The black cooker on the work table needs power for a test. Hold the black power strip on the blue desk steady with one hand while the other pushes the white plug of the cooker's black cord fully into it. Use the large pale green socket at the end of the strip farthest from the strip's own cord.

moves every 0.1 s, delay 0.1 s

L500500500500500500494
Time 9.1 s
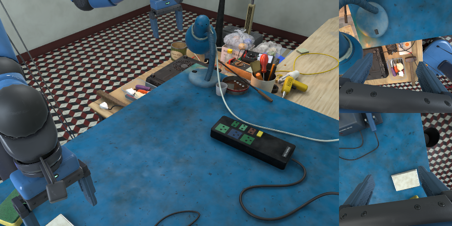C539 R453622330512599490429501429094e404590399 L499618527513599496413510452094e419591546

R504501501498495500500 L497502499
R510503502495487501500 L492504498501499499488
R518505503492477502500 L487510499503498499500
R526506505488468502500 L483517501504498499494
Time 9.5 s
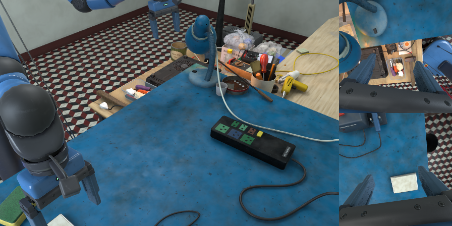C539 R457624331513598485445495416094e405591401 L495620526514599498414512451082e416594546

R531506506485462504500 L480522505505498501500
R533506509484458506500 L477527508505497503494
R534505511484457507500 L476530510505497504500
R534504512484457508500 L475531511505497505494
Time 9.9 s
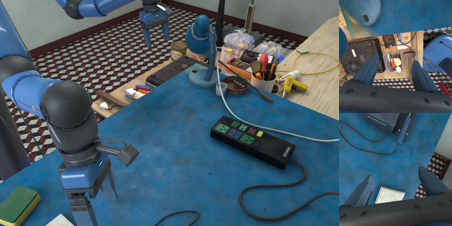C539 R472626335518594472505471405094e409593408 L486632529511599506415513448070e407601547

R533503514483458509500 L475531512505497505500
R532502515483458510500 L475531513505497506494
R531501517482458511500 L474530512505497506500
R532500518482459512500 L473529512505496506494
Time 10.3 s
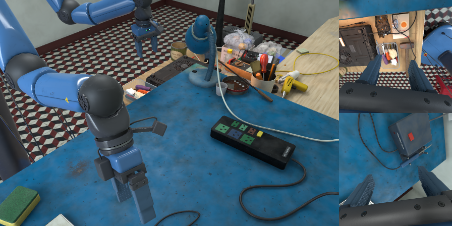C539 R486628341526589462565455439094e413595414 L474646535502599514417509445058e399607549

R531499519482459513500 L472528512505497506500
R530499521481460514500 L471528512505497506494
R530499523481460515500 L470527512506497506500
R529498524480461516500 L470526511506497506500
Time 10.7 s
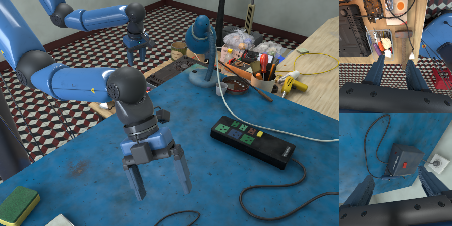C539 R500628351533583455594465504094e416596421 L461659540492597522419506441046e390611551

R529497525480461516500 L470526511506496506500
R528498526480462516500 L469525512506497506500
R527498527479462517500 L469525512505497507500
R526498529479463518500 L469525512505497507497
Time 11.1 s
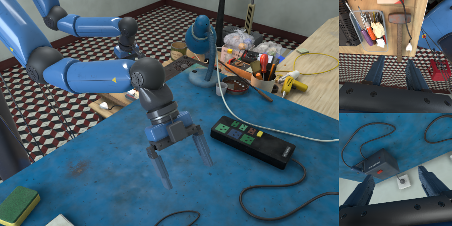C539 R513627362540578451577499563094e420597427 L448671545481593530422504438046e383614553

R526497530478463518500 L469524513506496506500
R525497531478463518500 L468523513506496507500
R523498532477464519500 L468523513505497507500
R523497533477465519500 L469522512505497506500
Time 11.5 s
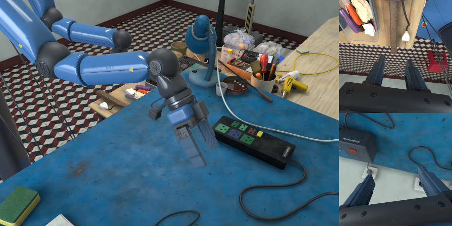C539 R524626376547573450526543587094e423596433 L434681551470588536425501434043e377616555

R521497534477465519500 L471520511505497506500
R520497535476465519500 L475517510504498505500
R519498536475465520500 L480513507503498504500
R519498537475466520500 L486509505503499503500
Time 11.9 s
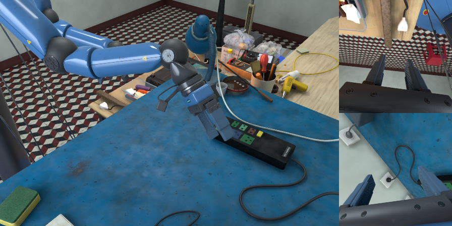C539 R534625392552569450466570562094e426595440 L422689555461583541428500431043e373617556

R518498537475466519500 L492506503
R516498537475466520500 L496502501
R514498538474467520500
R513497539473468519500
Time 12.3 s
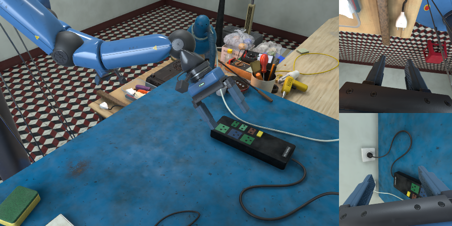C539 R541624409557567452426567504094e429594447 L420691556460582542428500431043e372617556

R512498540473468520500
R511499539473468520500
R509499538474469519500
R508499537475471519500
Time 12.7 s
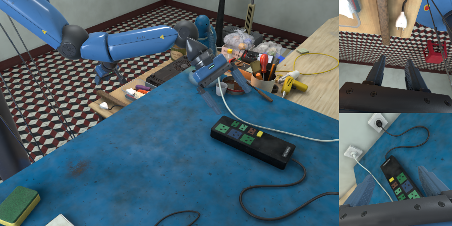C539 R546623427560565453423531444094e431593454 L420691556460582542428500431043e372617556

R506498530479476516500 L500500500
R503499523484482511500
R501500513491489506500
R500500504497496503500
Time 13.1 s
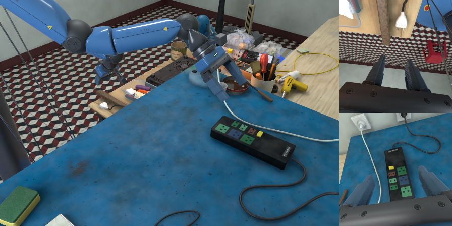C539 R548623437562564454440501420094e432591459 L420691556460582542428500431043e372617556

hold
R500499500
hold
R500502501 L500502500
R500508500e499509500 L500508500e501508500
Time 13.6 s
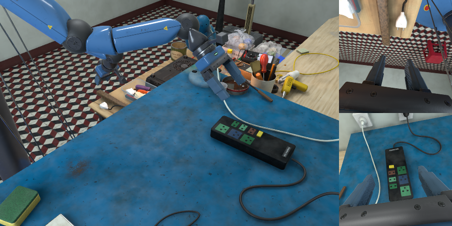C539 R548623437561564455440500420094e432591459 L420691556460582542428500431043e372617556

R500516500e499518500 L500516500e500517500
R500522500e499522500 L500522500e501521500
R500525500e499522500 L500525500e502520499
R500523500e499521500 L500523500e501520500
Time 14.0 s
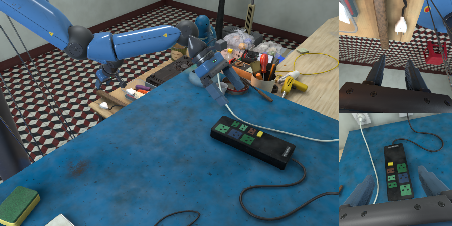C539 R548631437562564455441500420094e432600459 L420699556460582542428500431043e372626556

R500520500e499521500 L499520500e500520500
R499518500e499521500 L499519500e500520500
R499519500e499521500 L499519500e501520500
R500520500e500520500 L500520500e501520500
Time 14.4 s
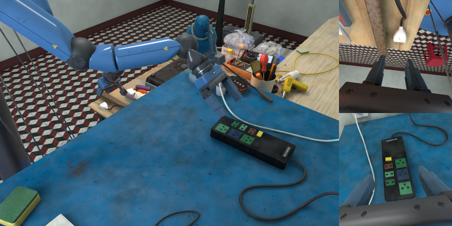C539 R548641437562564455440500420094e432609459 L420709556460582542428500431043e372635556

R500517500e500520500 L500517500e500520500
R500510500e500517500 L500510500e498517501
hold
hold
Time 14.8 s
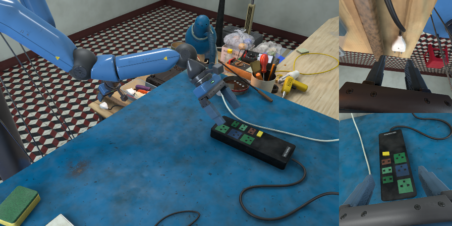C539 R548647437561565455440500420094e432615459 L420715556460582542428500431043e372642556

hold
L500500500
hold
R501501500
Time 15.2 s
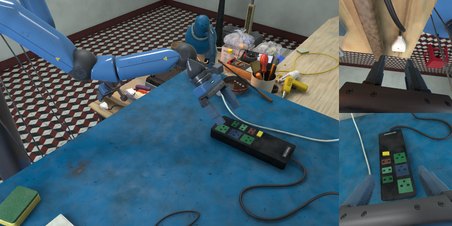C539 R548647437561564455440500420094e432615459 L420715556460582542428500431043e372641556

R501504500501499499500
R500507500502499498500
R500510500502500498500
R500512500502500498500
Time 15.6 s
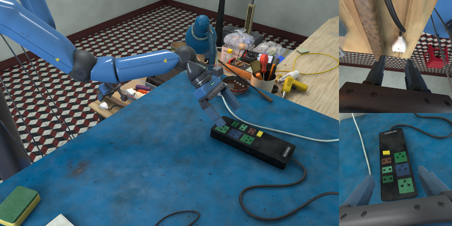C539 R548649437563564456441503419094e431616458 L420715556460582542428500431043e372641556

R500512500
R501511500
R501508500501500500500
R500506500
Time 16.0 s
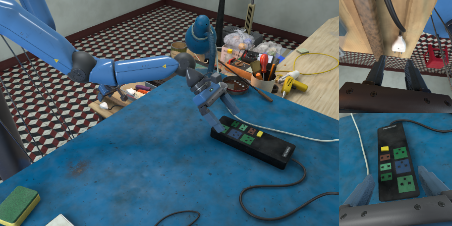C539 R548654437564564457441505419094e431616458 L420715556460582542428500431043e372641556

R499505500
R500503501
R500502501
R500503501
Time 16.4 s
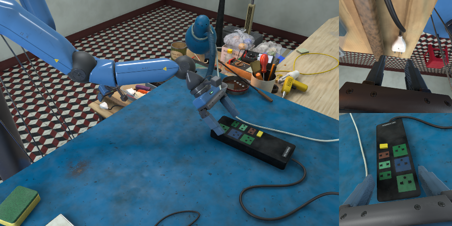C539 R549656438564564458441505419094e431616458 L420715556460582542428500431043e372641556

R500504501499500501500
R500504501498500501500
R500505500498500501500
R500506500498500501500
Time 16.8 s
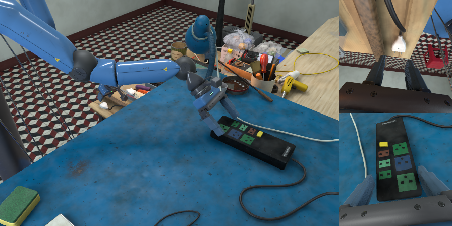C539 R549658438563564456441503419094e432615459 L420715556460582542428500431043e372641556

R500506500498500501500
R499505500
R500502500499500501500
hold
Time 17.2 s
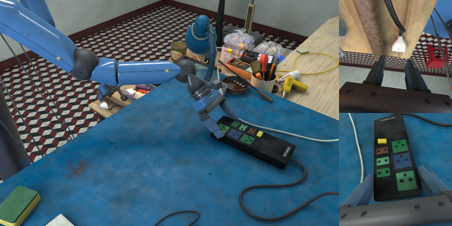C539 R548661438562564455441500419094e433614459 L420715556460582542428500431043e372641556

hold
R500501500500499500490
hold
hold
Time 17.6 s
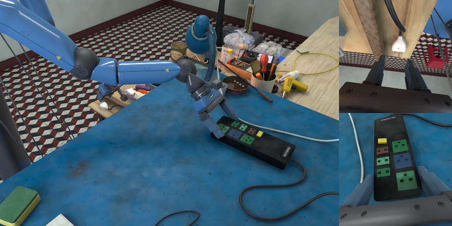C539 R549661438562564455442500419094e433614459 L420715556460582542428500431043e372641556

hold
hold
hold
hold
R500501500500500500490
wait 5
R498501501500501500500
R496501503500502500500
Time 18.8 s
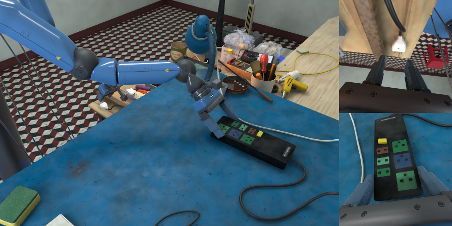C539 R548660438562564455441500419092e433615459 L420715556460582542428500431043e372641556

R493501506500504500500
R491501508500505500500
R490501509500505500500
R490501509500504500500
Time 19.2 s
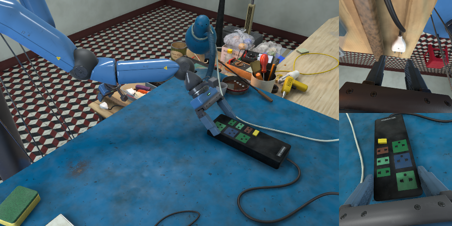C539 R545660441559564451436500423092e431616461 L420715556460582542428500431043e372641556

R491501508500504500500
R492501507500504500500
R494501506500504500500
R495501505500503500510
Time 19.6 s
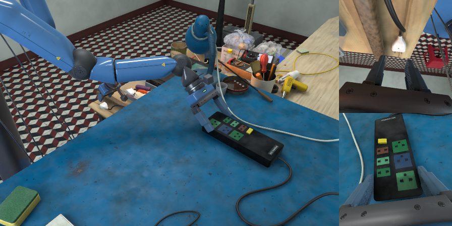C539 R542660444556564448432500427092e430617464 L420715556460582542428500431043e372641556

hold
hold
hold
hold
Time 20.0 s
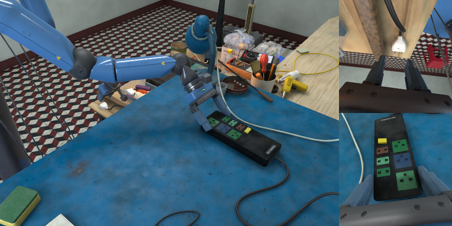C539 R541661445556564447431500427094e430617464 L420715556460582542428500431043e372641556

hold
R500498500 L498503500500496500500
R500493500 L495508501500493501500
R500485500 L495514501500493501500
R501478499 L496518501500493500500
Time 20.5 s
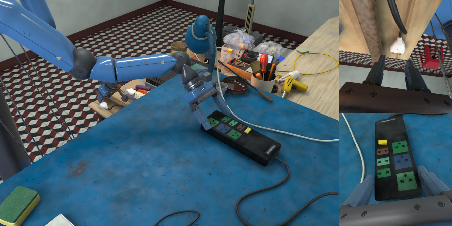C539 R541657445556564447431500427094e429617464 L419718556456581539433500426043e373641556

R506470497501499501500 L498519500
R512463494502497502480 L499517499
R523466487503494502500 L499512500
R532473481504491503460 L500508500
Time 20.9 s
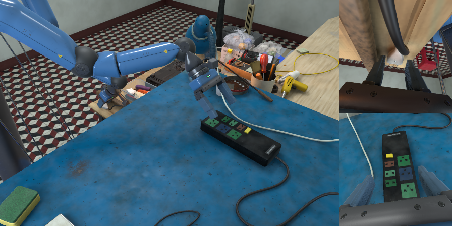C539 R547643442557567452435500424086e435612462 L418726556455581537436500423043e377640555

R535475478505490502465 L500506500
R533473476505490501460 L500505499500500500460
R529470475504490500471 L500503500500500500460
R526467474503491499465 L499501500500500500460
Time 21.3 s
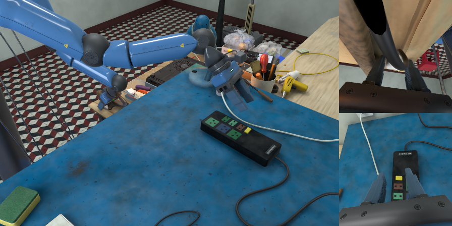C539 R562631431562571465447504415028e446597453 L418728556455581537436500423043e378640555

R522466473503492498500
R520465472503492497486 L499500500500500500465
R517465472503493496500
R514466474502494496500
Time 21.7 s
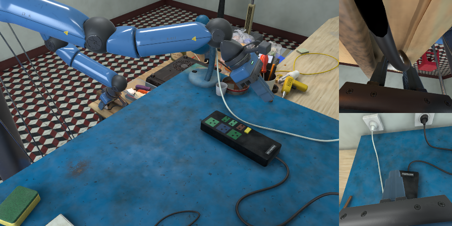C539 R571616419568569476458510410000e452581443 L418728556455581537436500423034e378640555

R509474479501496497500
R505481485501498498500
R502490493
R501497498500499499500
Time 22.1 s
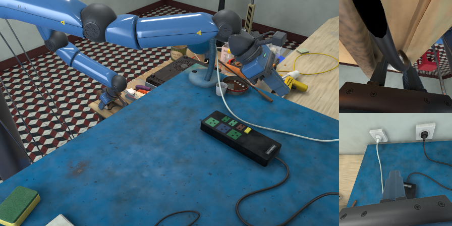C539 R574607412571568480462512408000e454572438 L418728556455581537436500423034e378640555

R500500501
hold
hold
L501492500499500498500
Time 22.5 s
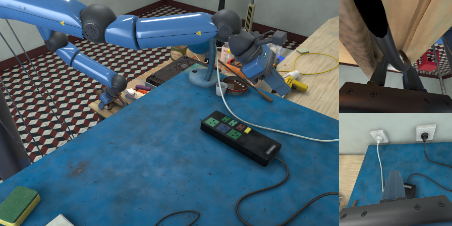C539 R574607412571567480463513408000e454573438 L418728556455581537436500423034e378640555

L502484500498500496500
L503474500496501494500
L504464499495502492500
L505456496493502489500
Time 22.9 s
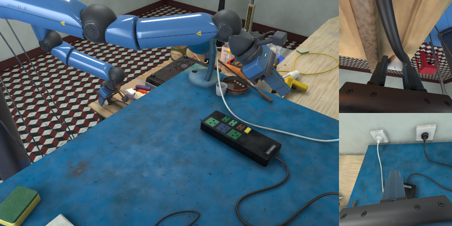C539 R574608412571567480463513408000e454573438 L419717556464587533435502424034e367642558

L508451492492502487500
R500499500 L515451486491503485500
L523454481490503484500
L530459477489503485500
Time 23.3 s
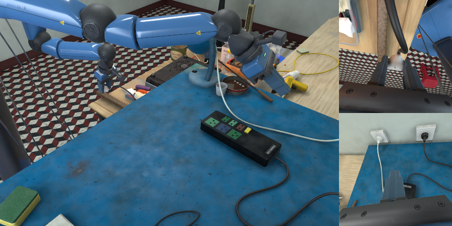C539 R574607412571567480463513408000e454573438 L426695550486597521433506426034e358643561

L536464472489503486500
L540468469490502487500
L540470468490501488500
L539471468490501489500
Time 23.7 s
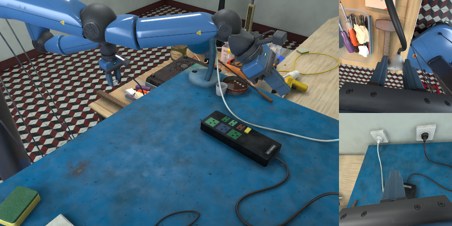C539 R574607412571567480463513408000e454573438 L443681537507600506432509427034e366642558

L539472467490501490500
L538471467491501491500
L536470467491500492500
L535469467491500493500
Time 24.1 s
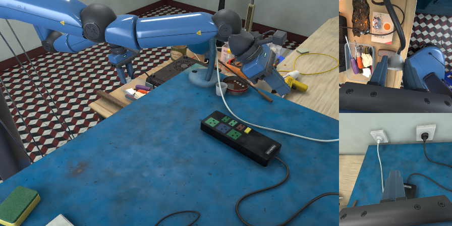C539 R574607412571567480463513408000e454573438 L460668522520598492433508427034e378640553

L534467467491501494500
L532466467492501494500
L532465467492501493500
L532465467492500493500
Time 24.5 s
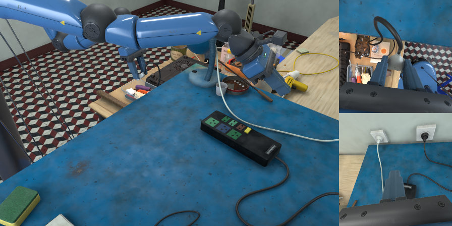C539 R574607412571567480463513408000e454573438 L475653507529593479432505427034e392634547

L531465468492501493500
L531465467491501493500
L533466466491501492500
L534468466491501492500
